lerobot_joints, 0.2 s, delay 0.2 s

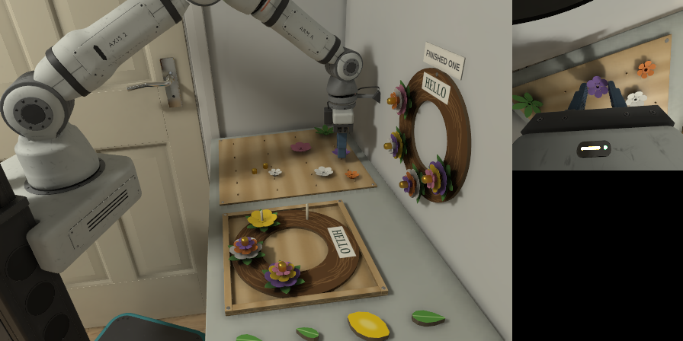R joints 55 56 75 0 49 24, 440 -539 31, 0 -1 -100, -98 -20 0, 39. Torso joints 526. Base. Camera -473 -663 499, 81 33 -50, 33 -94 -8
{"j1.pos": 54.7, "j2.pos": 55.6, "j3.pos": 74.7, "j4.pos": -0.4, "j5.pos": 49.3, "j6.pos": 24.1, "grip.pos": 35, "t1.pos": 525.7, "forward.pos": 0.0, "left.pos": 0.0, "turn_left.pos": 0.0}

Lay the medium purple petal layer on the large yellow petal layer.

{"j1.pos": 58.0, "j2.pos": 46.0, "j3.pos": 85.9, "j4.pos": -0.4, "j5.pos": 47.7, "j6.pos": 24.9, "grip.pos": 34, "t1.pos": 525.6, "forward.pos": 0.2, "left.pos": 0.0, "turn_left.pos": 0.0}
